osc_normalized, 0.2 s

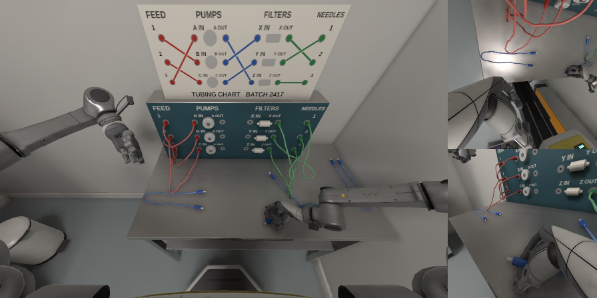R 356 -195 4, -29 58 -76, 90 44 0, 7, tips 17 34 122, 19 67 124, 7 47 80, -11 44 71. L 445 272 330, -77 -64 1, 0 1 100, 17, tips 16 -27 122, 17 -74 123, 7 -47 80, -11 -44 72. Base. Head 0 46. Camera 135 0 687, 69 0 -72, 0 -100 0

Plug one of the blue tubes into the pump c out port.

[-0.001, 0.003, 0.000, 0.000, 0.000, 0.000, 0.98, 0.005, 0.021, 0.005, -0.001, -0.019, 0.000, 0.000, 0.000, 0.000, 0.000, 0.000, 0.000, 0.000, 0.000, 0.000, 0.000, 0.000, 0.000, 0.67, 0.000, 0.000, 0.000, 0.000, 0.000, 0.000, 0.000, 0.000, 0.000, 0.000, 0.000, 0.000, 0.000, 0.000, 0.000, 0.000, 0.000]
